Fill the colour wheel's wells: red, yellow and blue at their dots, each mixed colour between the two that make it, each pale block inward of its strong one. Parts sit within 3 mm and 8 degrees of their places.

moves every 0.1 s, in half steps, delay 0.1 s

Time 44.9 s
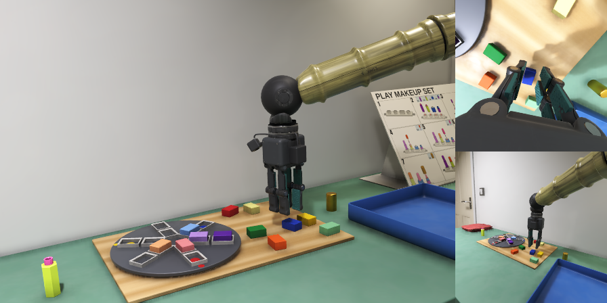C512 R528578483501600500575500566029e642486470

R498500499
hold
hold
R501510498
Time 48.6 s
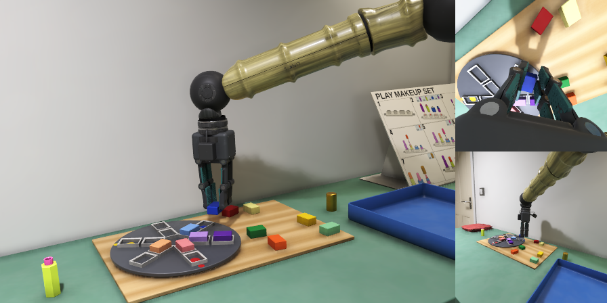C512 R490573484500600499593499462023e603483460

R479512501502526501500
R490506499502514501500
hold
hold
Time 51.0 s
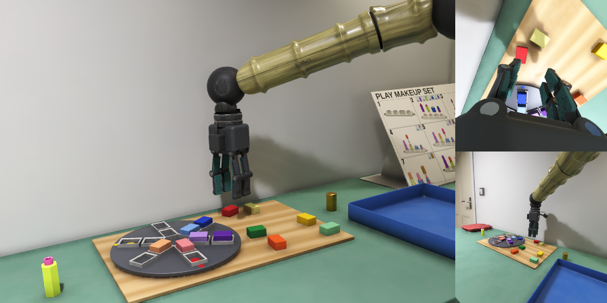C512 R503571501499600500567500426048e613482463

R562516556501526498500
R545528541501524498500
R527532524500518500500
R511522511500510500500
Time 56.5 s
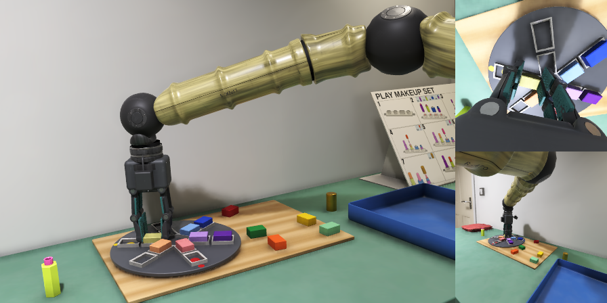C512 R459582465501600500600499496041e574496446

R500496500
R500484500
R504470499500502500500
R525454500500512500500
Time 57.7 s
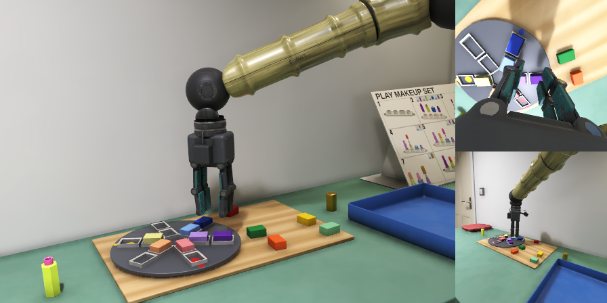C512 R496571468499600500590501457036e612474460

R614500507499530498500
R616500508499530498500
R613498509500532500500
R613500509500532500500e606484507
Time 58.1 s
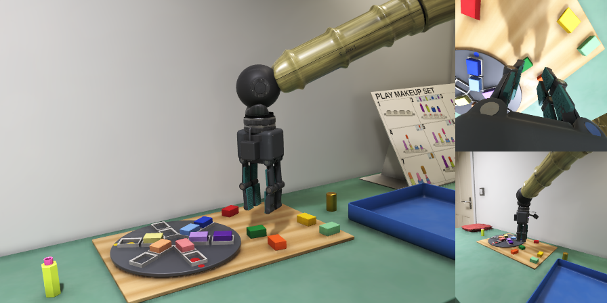C512 R518571470500600500580500440036e629470462

R613502509499532498500e604490505
R607510510499530498500
R597516509499530498500
R571526504499528498500
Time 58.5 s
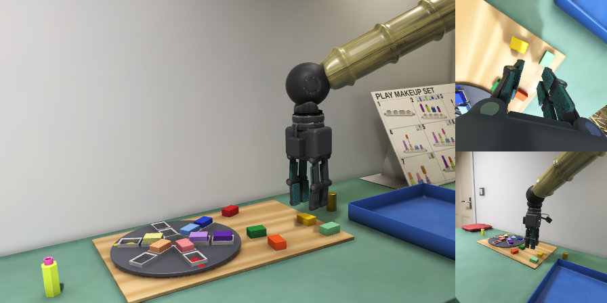C512 R542572472499600500564500423036e652467463

R545534504501522498500
R520524503501512498500
hold
hold
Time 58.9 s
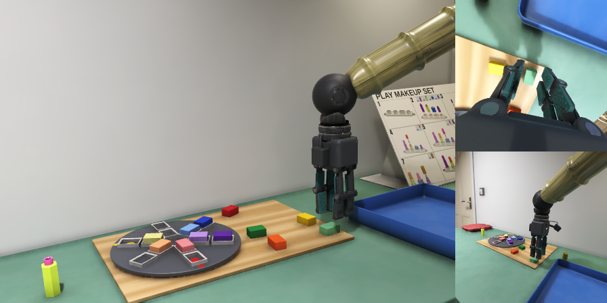C512 R553578473499600499551500414036e660467463

R499500498
hold
hold
R499508498
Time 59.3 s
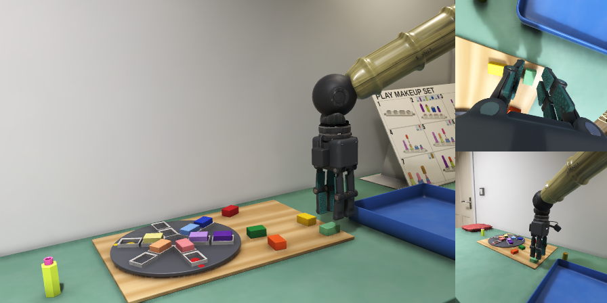C512 R553578473500600499551500414036e660467463

R499520498500498500500
R498528499
R500526500500498500500
R501520498
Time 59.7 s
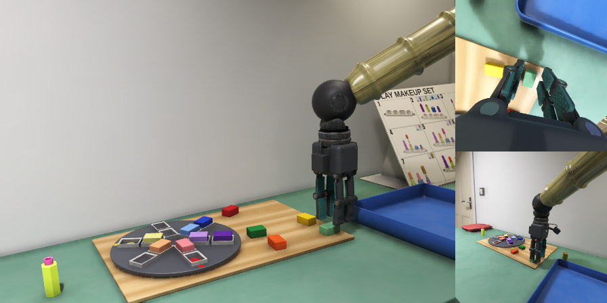C512 R552582473500600499552499414036e658469464

R501512498
hold
hold
R498498499500500500480
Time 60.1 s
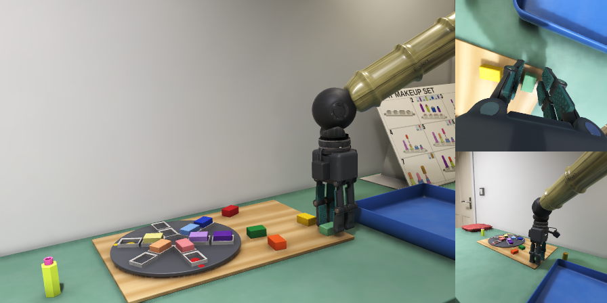C512 R552584472500600499552499415036e658470465

hold
hold
hold
R500498500
R501484498
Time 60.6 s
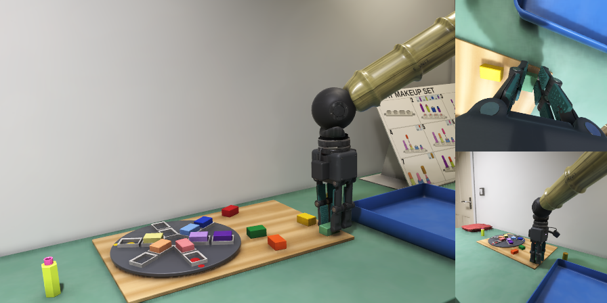C512 R552584472500600499552499415023e657470465

R498466499500498500490
R485454500500486500500
R469452500500474500500
R444462500500468500500
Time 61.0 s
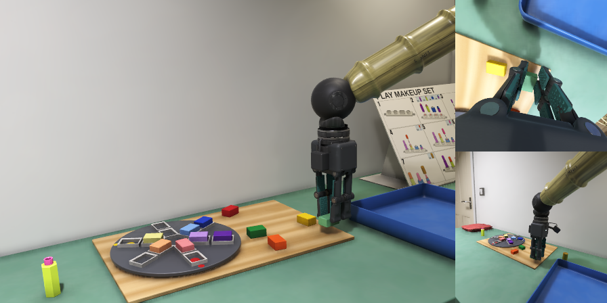C512 R551578473500600499556500417023e658468464

R427476503500464500500e443510505
R417490503500462500500
R415498502500462500500
R415500502501462502500
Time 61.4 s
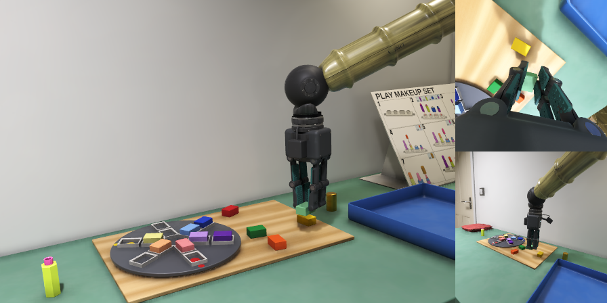C512 R535572473501600499578499437023e642470464

R415500502501464502500
R413500502499462502500
R415502502500462500500
R415500502501462502500
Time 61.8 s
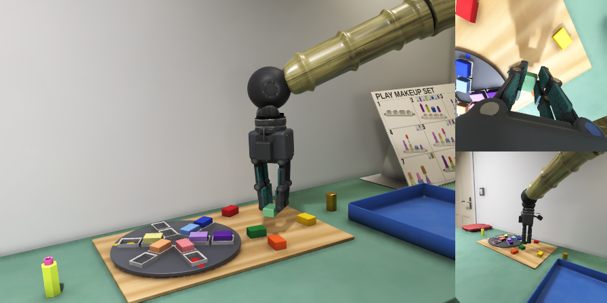C512 R518572474501600499591499458023e630473464

R415498502501464502500
R415500502501462502500
R415500502500462500500
R416500505500462500500
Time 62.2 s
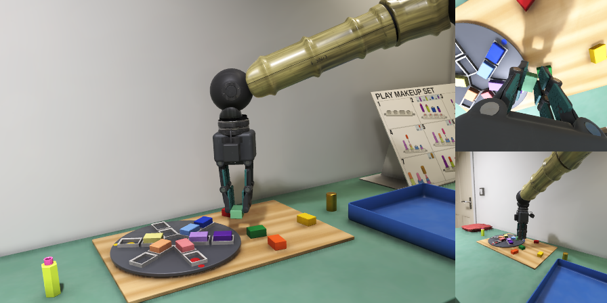C512 R500572474501600499599499485023e613479462

R417500503501464502500
R417500503501464502500
R415502502501462502500
R417504503501462502500
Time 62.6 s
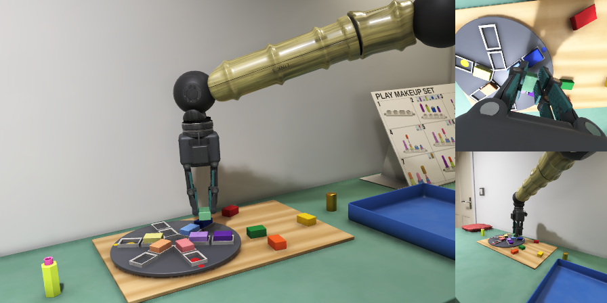C512 R482572475501600499599499513023e596486458

R425508503502464501500
R443512504502468501500
R458514501501472502500
R479510501501484502500
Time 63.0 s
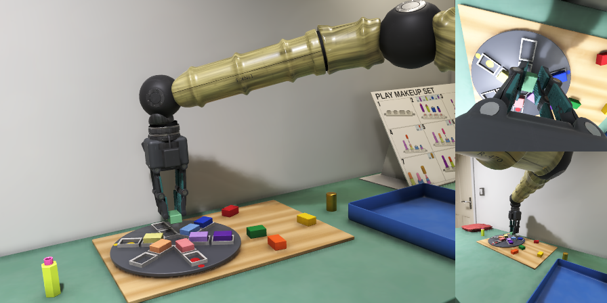C512 R465575475501600499591499542023e579496450

hold
hold
hold
hold
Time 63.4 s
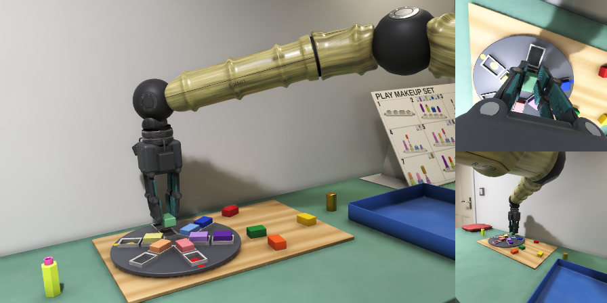C512 R463575475500600500589500546023e578496450

R501510498
R501518496
R501524496
R501524498
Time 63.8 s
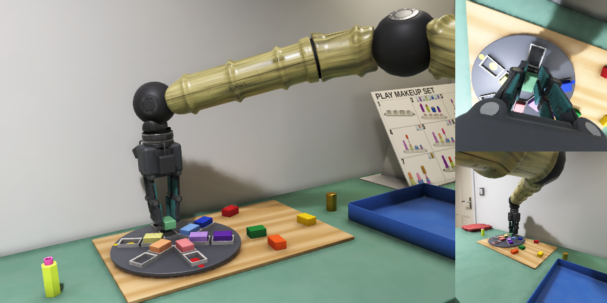C512 R463578475500600500589500546023e578498450

R501518498
R500510500500500500510
R500504500500500500506
hold
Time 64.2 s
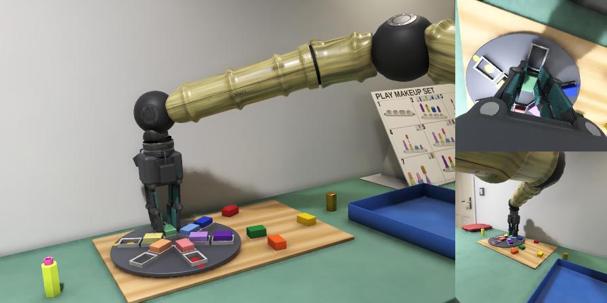C512 R463581475500600500589500545033e578499450

hold
R498496499
R500484500
R504470501
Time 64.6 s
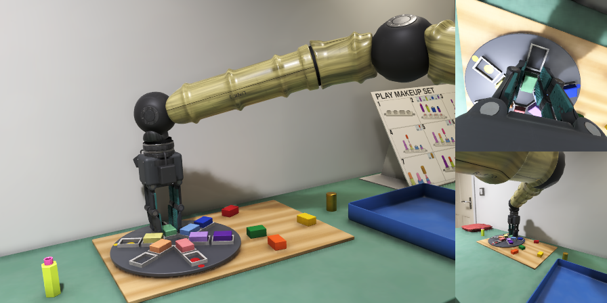C512 R463582475500600500589500545029e578499450

R524454502500498500500
R548450507500498500507
R576464512500496500500
R595482515
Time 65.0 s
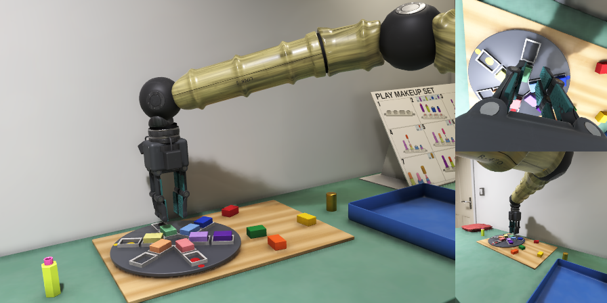C512 R470572476500600500589500546036e588491455

R606494516498496499500
R607498516498494499500
R607500516
R607500516499496498500
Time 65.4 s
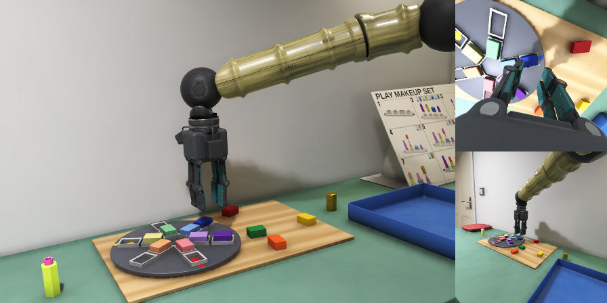C512 R490571479500600500587500549036e605486462

R609500517499496498500
R607500516500496500500
R607502516500496500500
R607502516499494498500
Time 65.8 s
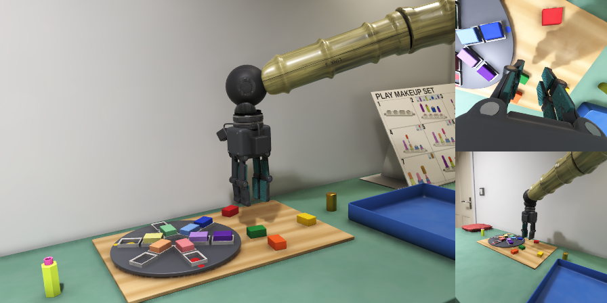C512 R513571482500600500586500552036e628483467

R604510515
R591516514499496498500e587512509
R568528510501496498500
R542534505
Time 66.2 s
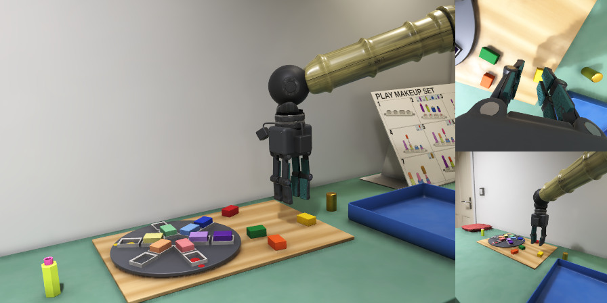C512 R536574486500600500583500555036e651484470

R516522500498498499500
R502506501
R500500500
hold
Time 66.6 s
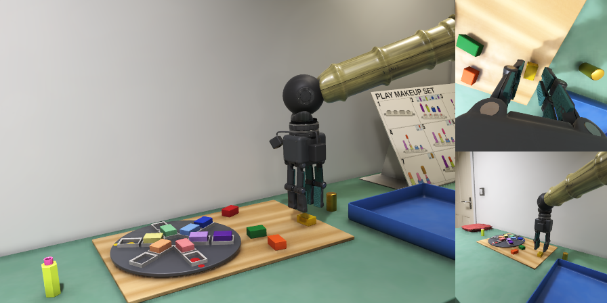C512 R540578487500600499583500556036e653486471

hold
R499508498
R499518496
R501526496
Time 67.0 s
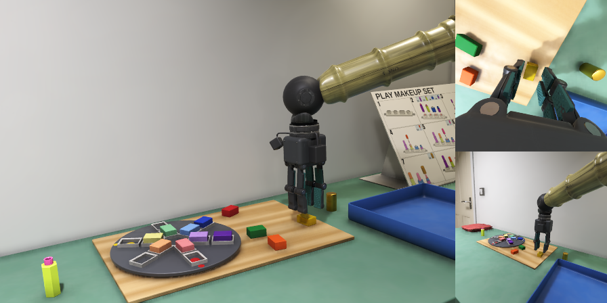C512 R540579486500600499583500556036e653486471

R501526498
R501520498
R500512500
R500506500
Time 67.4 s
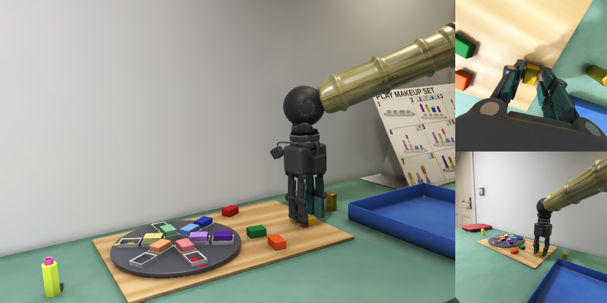C512 R540584486500600499583500556036e652488471

hold
hold
R499498498502500501480
hold
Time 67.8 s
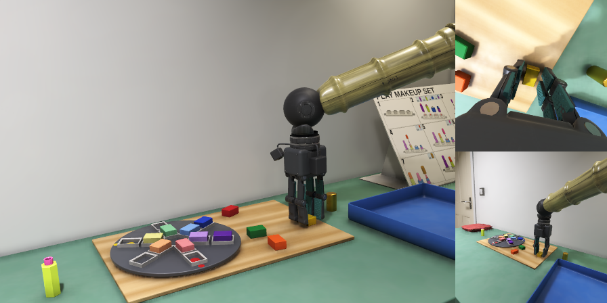C512 R540584486500600500583500556030e652488471

hold
R500500500
R500492500
R500474500
R490458497500494500490
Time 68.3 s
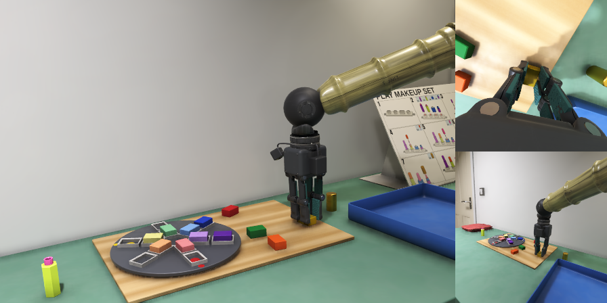C512 R540584486500600500583500556024e652488471

R473448491501486498500
R446452486501480498500
R418468480500476500500
R405488477500474500500
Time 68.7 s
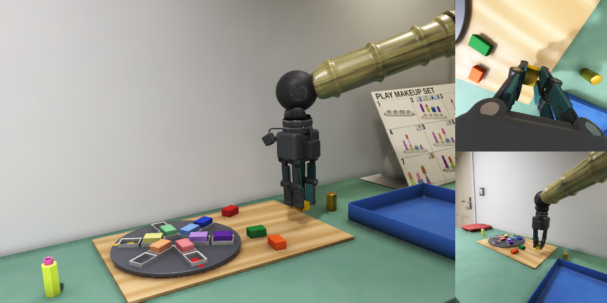C512 R534574485501600500578500563023e648484470

R403498476500474500500
R401498474499474502500
R399500473499474502500
R399498475499474502500e407518484
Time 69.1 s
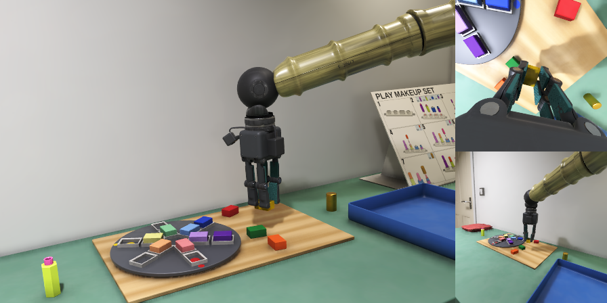C512 R514572480501600500564500577023e628485468

R401500476502474501500e408524482
R403500476502476501500e409520476
R401500476501476502500e408520472
R401500476501474502500
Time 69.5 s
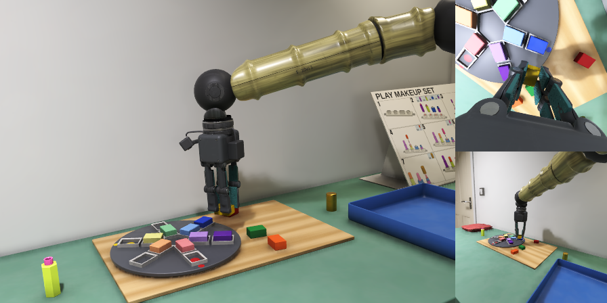C512 R492572474501600500548500588023e608489464

R401500476500474500500
R401500476500474500500
R401500476501474502500
R403502476501474502500
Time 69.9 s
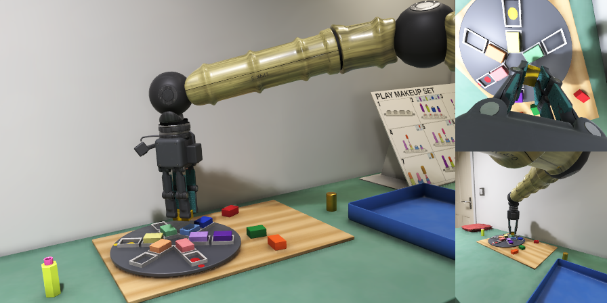C512 R470572469502600499530500595023e587494455

R407506477501474502500
R421512479501476502500
R442514485501480502500
R465514493502486501500
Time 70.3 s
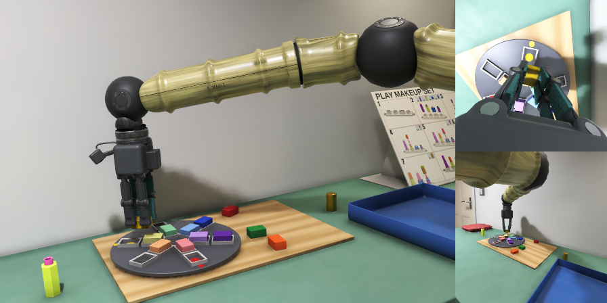C512 R449574464501600500510500600023e565503441

hold
R498502499
hold
hold
